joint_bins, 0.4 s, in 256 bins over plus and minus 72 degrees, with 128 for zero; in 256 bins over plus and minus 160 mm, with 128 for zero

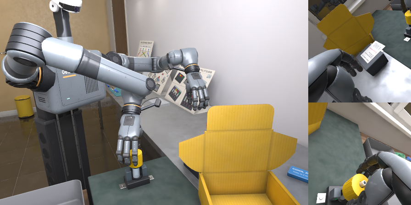R joints 107 43 -107 100 -97 89 -42, 497 -89 110, 0 0 -100, 47 -88 0, 59, tips 17 9 123, 27 84 125, 6 84 125, -16 84 121. L joints 27 78 -16 122 85 -66 4, 543 250 201, -1 0 -100, -76 65 0, 60, tips 16 -8 124, 27 -85 125, 6 -85 124, -16 -85 121. Torso joints 663. Base. Camera 938 -558 496, -57 76 -30, 81 59 -4

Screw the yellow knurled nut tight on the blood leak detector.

132 155 122 157 96 84 69 156 128 128 128 128 128 128 128 128 128 128 128 128 128 128 128 128 128 128 128 158 128 128 128 128 128 128 128 128 128 128 128 128 128 128 128 128
